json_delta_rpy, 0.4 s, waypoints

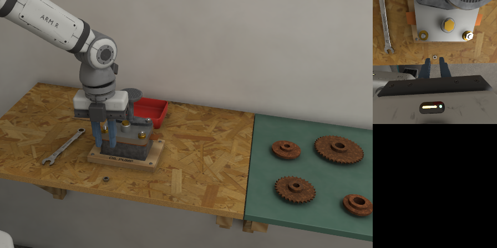R 389 -201 95, 1 -6 -100, 26 -96 6, 22. Camera -359 -632 685, 81 26 -53, 34 -94 6

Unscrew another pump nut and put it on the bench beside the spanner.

{"arm": {"position": {"x": 27.9, "y": 13.6, "z": 21.4}, "rotation": {"roll": 0.7, "pitch": -4.0, "yaw": -47.8}}}
